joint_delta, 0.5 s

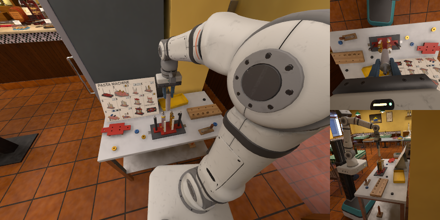R joints -16 0 111 0 69 6, 441 112 340, 0 0 -100, -17 98 0, 27. Torso joints 532. Base. Camera 2 147 721, 66 -3 -75, -4 -100 0

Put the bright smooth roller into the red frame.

R463508561503432535490 B500500500
